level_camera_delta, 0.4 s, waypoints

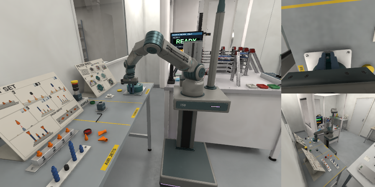R -92 388 1075, 0 100 0, -97 0 24, 14. Base. Camera 420, -2 35 93, 100 5 0

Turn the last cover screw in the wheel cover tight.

R508500511500500501499 B500500501
